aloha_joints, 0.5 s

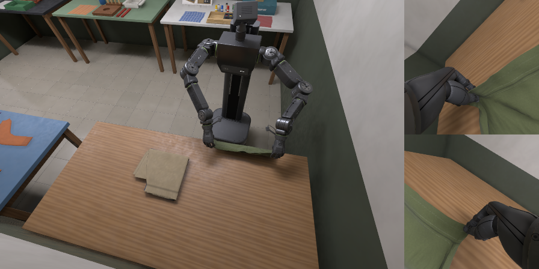R joints 96 10 -124 62 -97 24 -121, 685 7 72, 3 25 -97, 97 21 8, 0, tips 12 39 103, 20 37 104, 4 43 107, -11 38 102, -23 40 92. L joints 63 54 -66 78 52 -51 34, 652 365 71, 9 1 -100, -99 -8 -9, 0, tips 13 -33 106, 20 -42 106, 2 -40 106, -11 -38 102, -23 -40 92. Torso joints 677. Base. Camera 1257 163 1045, -53 -21 -82, -31 95 -4
[1.095, 0.948, -1.145, 1.369, 0.914, -0.897, 0.592, 0.00, 0.013, -0.033, 0.106, 0.020, -0.042, 0.106, 0.002, -0.040, 0.106, -0.011, -0.038, 0.102, -0.023, -0.040, 0.092, 1.667, 0.175, -2.168, 1.077, -1.685, 0.419, -2.112, 0.00, 0.012, 0.039, 0.103, 0.020, 0.037, 0.104, 0.004, 0.043, 0.107, -0.011, 0.038, 0.102, -0.023, 0.040, 0.092, 0.677, 0.000, 0.000, 0.000]

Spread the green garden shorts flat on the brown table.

[1.096, 0.947, -1.145, 1.368, 0.913, -0.897, 0.592, 0.00, 0.016, -0.059, 0.094, 0.016, -0.028, 0.100, 0.004, -0.033, 0.102, -0.011, -0.038, 0.102, -0.023, -0.040, 0.092, 1.667, 0.175, -2.169, 1.077, -1.687, 0.418, -2.109, 0.00, 0.015, 0.057, 0.095, 0.016, 0.029, 0.100, 0.004, 0.034, 0.102, -0.011, 0.038, 0.102, -0.023, 0.040, 0.092, 0.677, 0.000, 0.000, 0.000]
